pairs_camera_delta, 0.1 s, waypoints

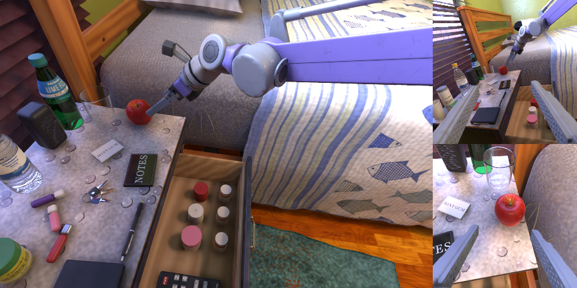R -155 -114 611, -70 28 66, 34 -68 65, 80. L -35 261 106, -20 -69 70, 96 2 29, 80. Camera 755, 7 -67 -74

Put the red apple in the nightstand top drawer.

R: position x=-33 y=-5 z=+20 rotation rx=-1.1 ry=+3.5 rz=-0.9 | L: position x=+0 y=+0 z=+0
